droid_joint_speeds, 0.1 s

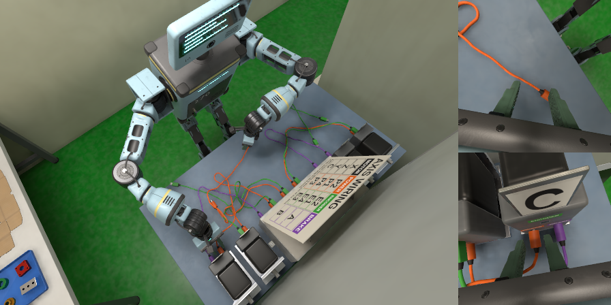R joints 108 55 -99 77 76 -50 30, 658 -417 81, 50 0 -87, 0 -100 0, 31. L joints 112 18 -100 110 95 -72 -49, 363 -6 90, -16 -13 -98, -65 76 0, 48. Torso joints 440. Base. Camera 808 -385 1198, -37 23 -90, 64 77 -7

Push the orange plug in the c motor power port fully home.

[-0.11, -0.11, -0.01, -0.11, -0.14, 0.07, 0.24, 0.71, 0.00, 0.00, 0.00, 0.00, 0.00, 0.00, 0.00, 0.56, 0.000, 0.000, 0.000, 0.00]
